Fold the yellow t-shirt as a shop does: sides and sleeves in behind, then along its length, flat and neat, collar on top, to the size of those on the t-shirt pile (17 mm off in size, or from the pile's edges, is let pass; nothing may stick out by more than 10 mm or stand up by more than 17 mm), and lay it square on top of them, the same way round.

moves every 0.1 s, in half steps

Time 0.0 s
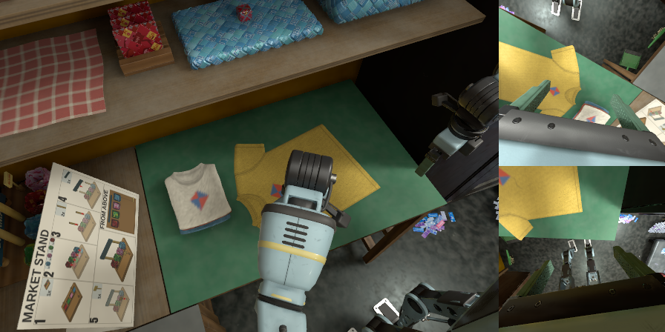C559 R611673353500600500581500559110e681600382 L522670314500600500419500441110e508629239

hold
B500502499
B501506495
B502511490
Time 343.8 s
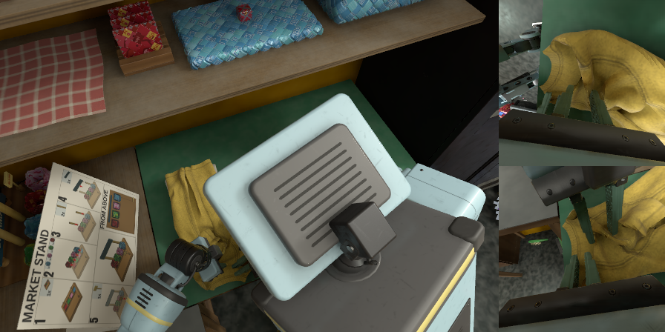C559 R481740300435572475464500593012e549699384 L470738309527594519450497587030e423689227

R504482501501500496500e488476499 L494482488496504505500
R503484502502500494500 L491478488494502505500
R502484501503500492500 L488478486492502507500
R503484502503500490500 L488480486494504508500
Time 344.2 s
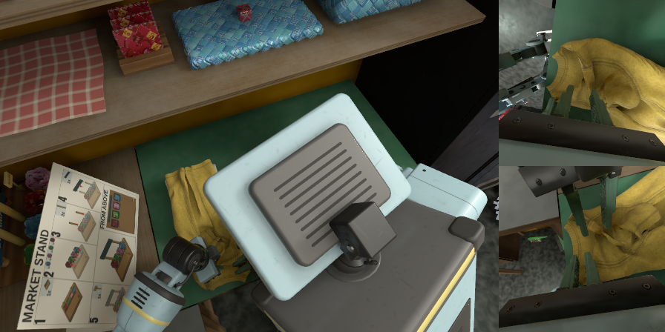C559 R481736300439576477464500593012e546694385 L468734306523596515452498588030e423686227

R506484505505500486500 L487482487494504508500
R508484506507500485500 L485484486494504508500
R508484506506500482500 L485488486494506508500e497482500
R509486507507500481500 L484488485495506506500
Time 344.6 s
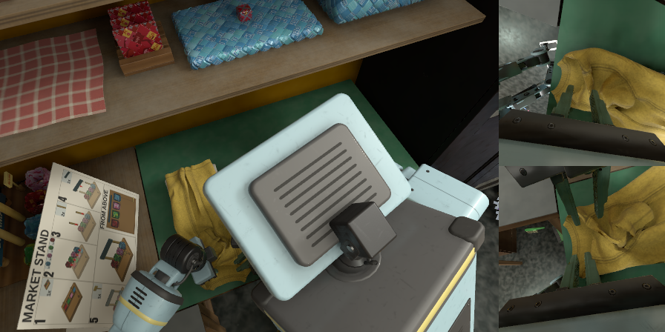C559 R483733302449584480464500593012e543687384 L465730303518598510456499590030e422683227

R508486509509500479500 L482488484495504506500
R507486511508500476500 L482490484495506509500
R507488511511500473500 L482492484495506509500
R507488511512500471500 L482492484494506508500
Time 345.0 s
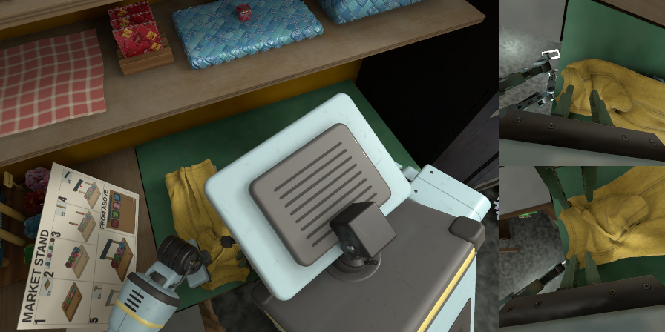C559 R485730304466593487464500593012e539679382 L460728299512599506460500591030e422680225

R505488509510500470500 L481494485495506506500
R504490508510500470500 L483496487498506506500
R502492507510500475500 L486496489498504506500
R501492506509500479500e480478480 L489498491498504506500
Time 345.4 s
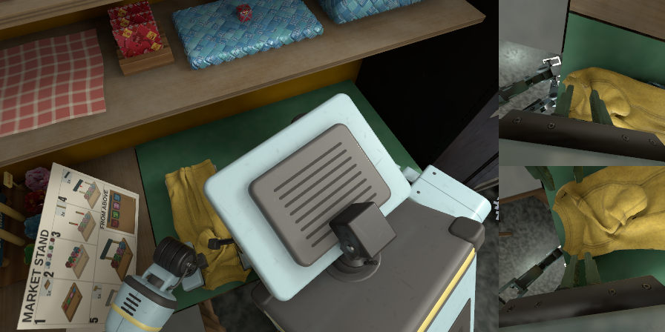C559 R486728306485599494464500593012e533674377 L457727296508600503463500593030e422679224

R501496506507500485500e485482483 L492500494
R500498503505500491500 L495500496
hold
hold
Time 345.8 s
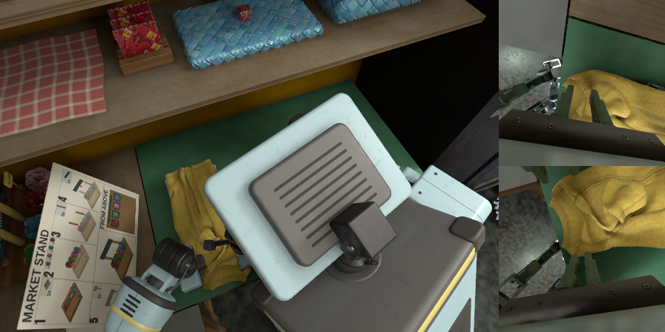C559 R486727306491600497464500593012e531672375 L456727296507600503464500593030e422679223

hold
R498498506502500501522 L501502498500500500514
R497494513502500504500 L501508496
R496486522503500510500 L500514490503500500500
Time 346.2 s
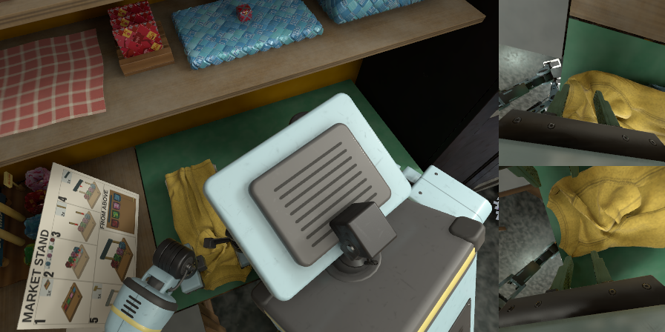C559 R485726308489599498464498593034e532671375 L456728295507600503464500593044e422679223

R492482529503500515500 L501520488506500499500
R489482537505500516500 L503524487507500498500
R487484540505500516500 L503528487506500499500
R485490539505498516500 L500528490504500501500
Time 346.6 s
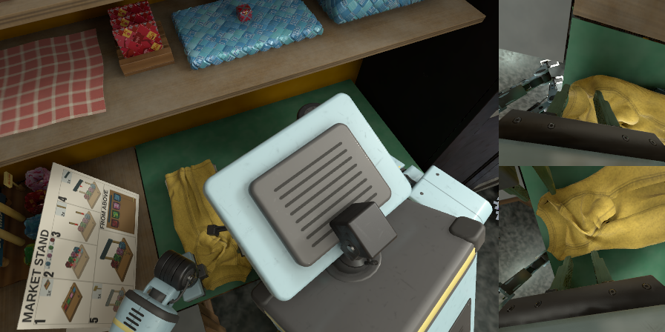C559 R483722316477597501464490593034e537669381 L457734292508599507464496593044e423681217

R483496538505498516500 L501528493503500500500
R479500537506498515500 L502528494
R474502533506498515500 L502530494
R470504530507498513500 L501528496
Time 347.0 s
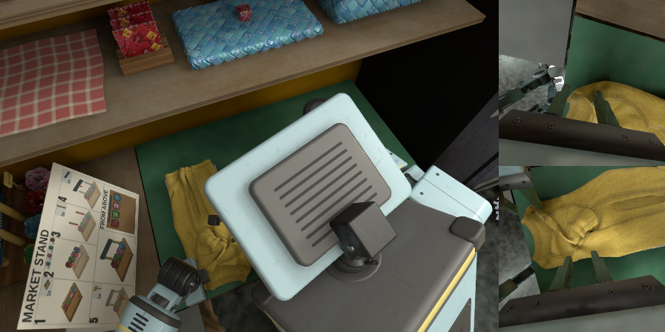C559 R478722324466594505464482592034e541669385 L457740291508599508464495593044e424684214

R470504525506500512500 L500524497
R478504518504500508500e503496502 L500518500
R486504512502498504500 L500512500
hold
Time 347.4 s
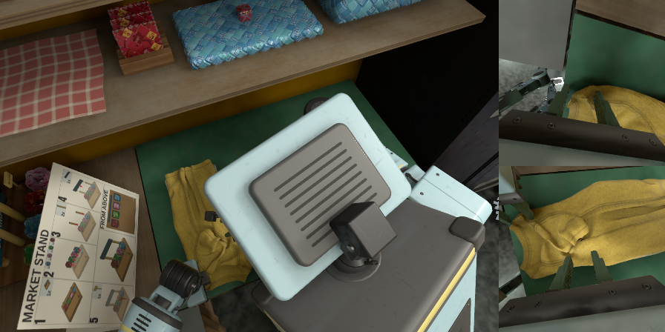C559 R473723327461592507465478591034e542669386 L457744291508599508464495593044e425685214

hold
L500500500
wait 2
L500502500
L500504500
hold
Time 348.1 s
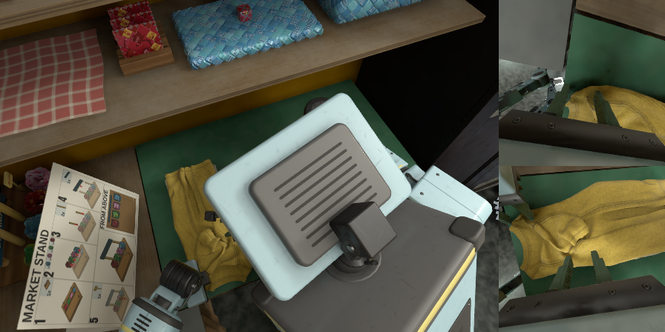C559 R473723327461592507465478591034e542669386 L457744291508599508464495593044e425686214

hold
hold
L500502500
L500504500
hold
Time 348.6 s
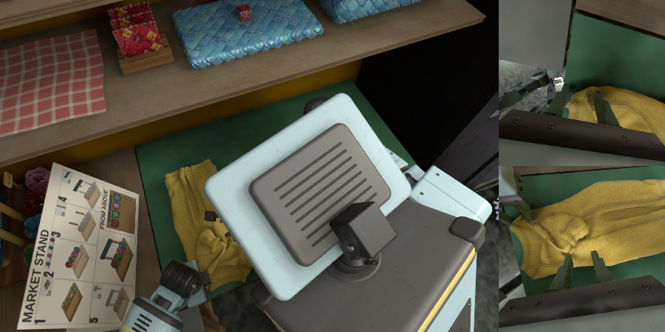C559 R473723327461592507465478591034e542669386 L457745291508599508464495593044e425686214

hold
L499502502500500500496
L499502504
L499500504500500500496
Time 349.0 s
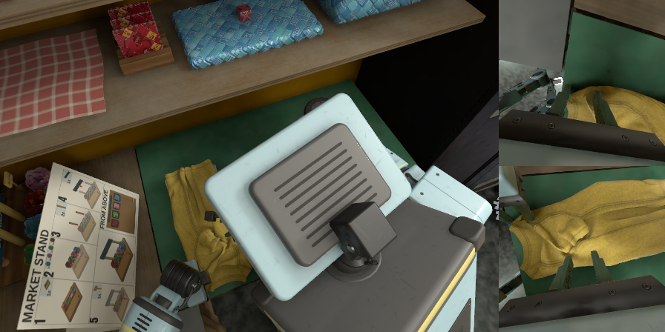C559 R473723327461592507465478591034e542669386 L457745291508599509464495593036e425686214

L498500503e498494503
L498502503500500500496e498494503
L498500506
L499500504498500499496
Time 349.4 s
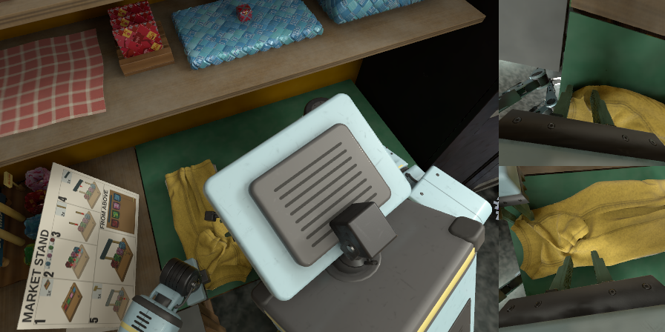C559 R473723327461592507465478591034e542669386 L456744292508599509464495593028e424685215

L499502504
L499502504500500500496
L499500504
L498500503500500500496
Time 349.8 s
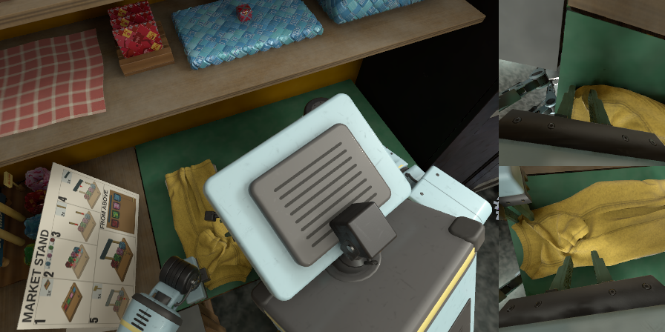C559 R473723327461592507465478591034e542669386 L456744293508599508464495593021e424685216

L496502505
L498502506500500500496
hold
L498502503500500500496
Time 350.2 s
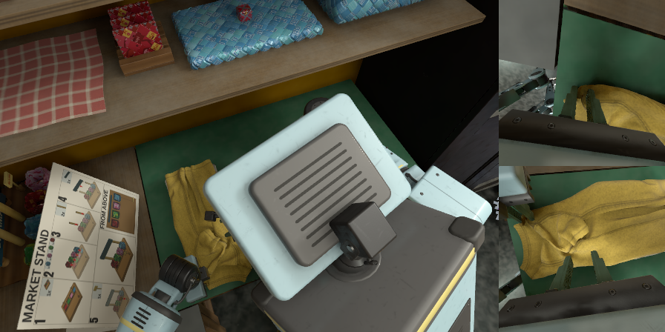C559 R473723327461592507465478591034e542669386 L456744294508599508464495593013e424685217

L498500506
L498500506500500500496
hold
L499502502
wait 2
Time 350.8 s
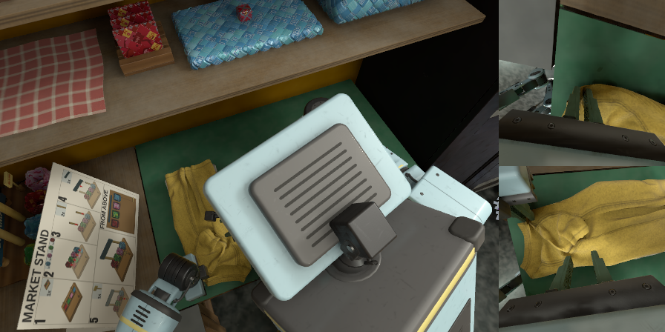C559 R473723327461592507465478591034e542669386 L455744295508599508464495593009e424686218

L500502500500500500497
hold
hold
hold
L500502500500500500497
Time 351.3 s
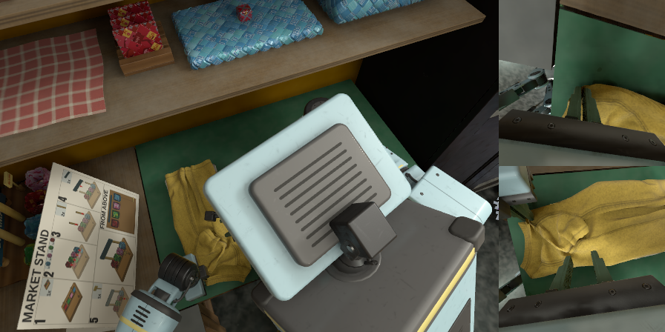C559 R473723327461592507465478591034e542669386 L455744295508599509464495593005e424686218

hold
hold
R494502498 L500500500502500494500
R488502496503502500500 L500498500504500488500
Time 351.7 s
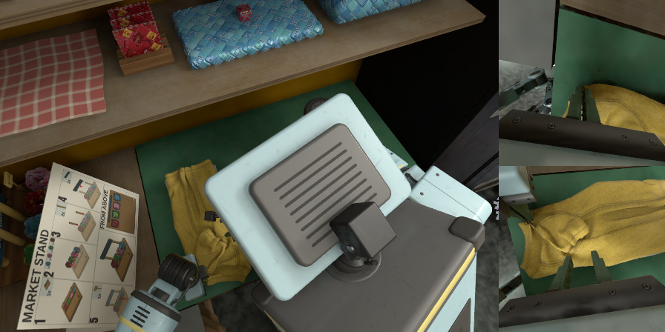C559 R473723327461592507465478591034e542669385 L455744295509599509464495593004e424685217

R479506494504502498500 L499498502507500485506
R473508492505502496500 L500498500507502481500
R470512490506502495500 L500496500508502476500
R470516490505500496500 L498494499510500477500
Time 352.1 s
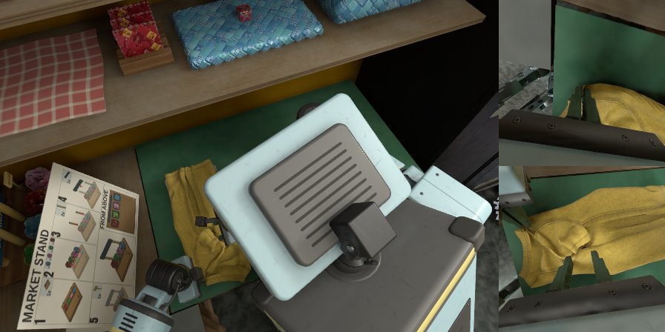C559 R467725325463592511466475591034e536669380 L455743295524596514464495593004e425685212

R475520490504500495500 L500496500508500483500
R481520493 L500498500504500488500
R484522495501502498500
R485526496501502498500 L500498500501500498500
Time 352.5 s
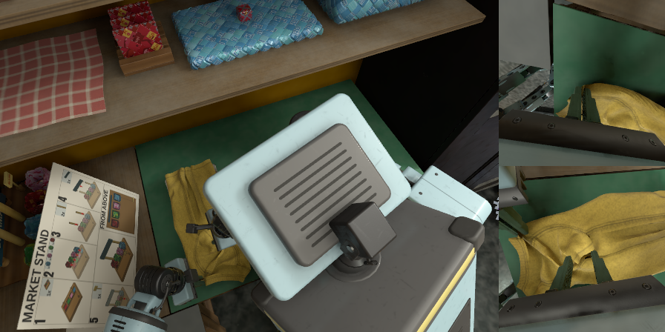C559 R463730324466593513466474590034e532671376 L455743295533593518464495593004e426685209

R490528497501500498500 L500500500
R492530497501500498500
R495522496
R498514499
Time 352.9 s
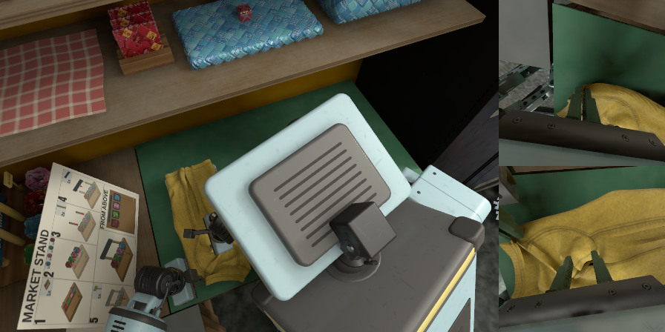C559 R461735323467593514466474590034e530675373 L455743295533593518464494593004e426685208

Re498496499
hold
hold
hold
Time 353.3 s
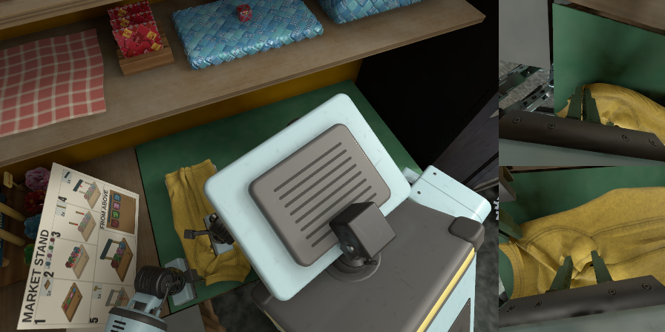C559 R461736323467593514466474590034e530674373 L455743295533593518464494593004e426685208

R500500500500500500496
hold
R500500500500500500496
R500500500500500500496
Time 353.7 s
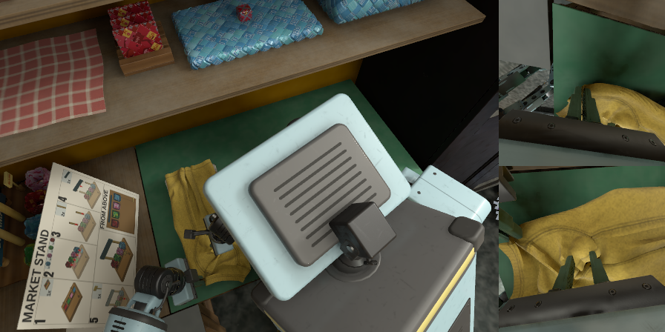C559 R461736323467593514466474590026e530674373 L455743295533593518464494593004e426685208

R500500500500500500496
R500500500500500500496
R499500502500500500496
R499500502500500500496
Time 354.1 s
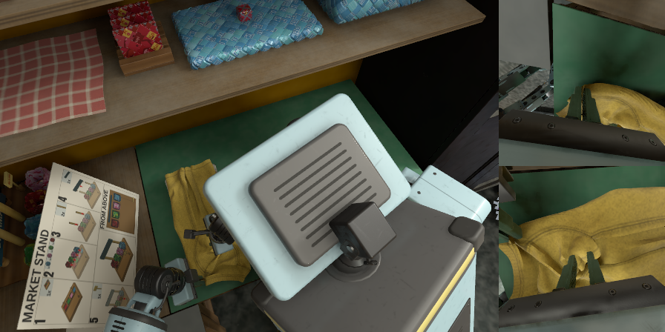C559 R461736323467593514466474590018e530674373 L455743295533593518464494593004e426685208

R500500500500500500496
R500500500500500500496
R500500500500500500496
R500500500500500500496
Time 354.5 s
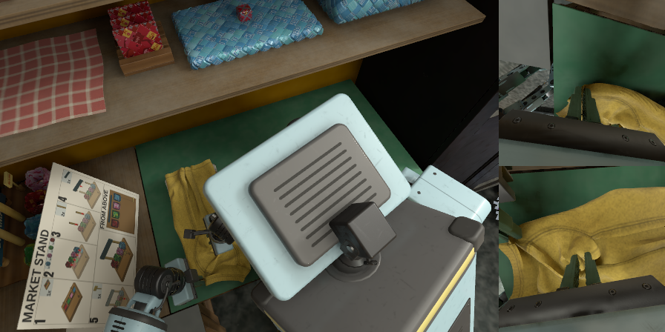C559 R461736323467593514466474590010e530674373 L455743295533593518464494593004e426685208

R500500500500500500497
hold
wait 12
R500500500500500500497
hold
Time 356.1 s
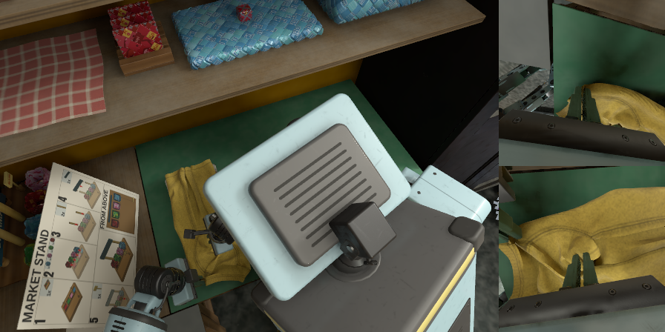C559 R461736323467593514466474590000e530674373 L455743295533593518464494593004e426685208

hold
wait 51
R501494498
R501484498
R504472498498500499500
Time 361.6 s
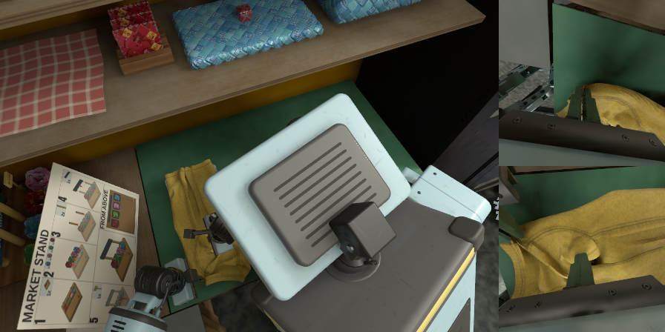C559 R461735323467593514466474590000e530673374 L455743295533593518464494593004e426685208

R507466498
R504478498
R503494500
hold
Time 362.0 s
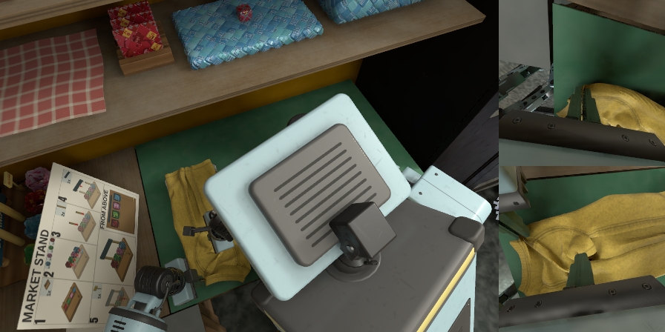C559 R462730323467594513465475590000e531671374 L455743295533593518464494593004e426685208

R500500500
R501498498500500500540
R511494493498500499540
R523490487495500496540
R533490480495500494529
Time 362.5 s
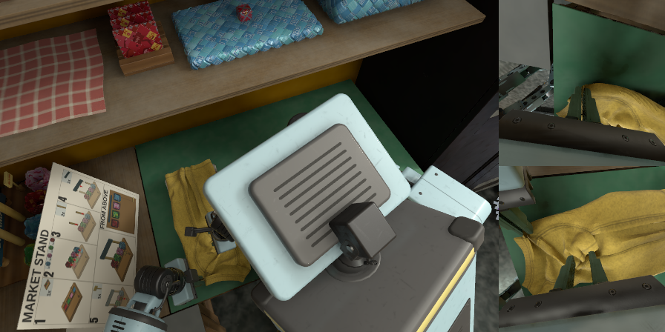C559 R465729321469594512465477591033e531671375 L455743295533593518464494593004e426685208

R544494473495502491500
R548498467493502489500e500496500 L500500500499500502500
R550498465494502488500 L500500500496500505500
R547500465494502488500 L500500500494500511500
